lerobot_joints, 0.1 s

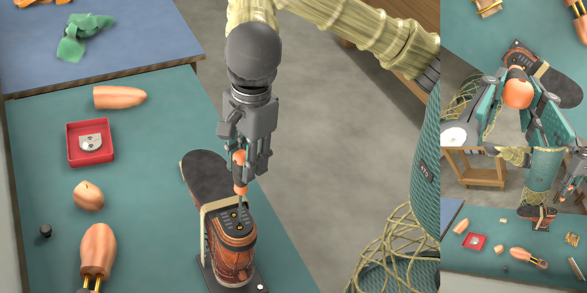R joints 119 16 93 89 -63 -100 -131, 662 120 385, 1 0 -100, 46 -89 0, 29. Torso joints 478. Camera 854 807 1078, -15 -72 -68, -98 21 0
{"j1.pos": 118.7, "j2.pos": 15.8, "j3.pos": 92.7, "j4.pos": 88.7, "j5.pos": -62.7, "j6.pos": -100.2, "j7.pos": -131.4, "grip.pos": 26, "t1.pos": 477.9}

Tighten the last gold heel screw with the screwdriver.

{"j1.pos": 117.6, "j2.pos": 16.0, "j3.pos": 93.6, "j4.pos": 89.2, "j5.pos": -63.6, "j6.pos": -100.5, "j7.pos": -139.7, "grip.pos": 0, "t1.pos": 477.8}
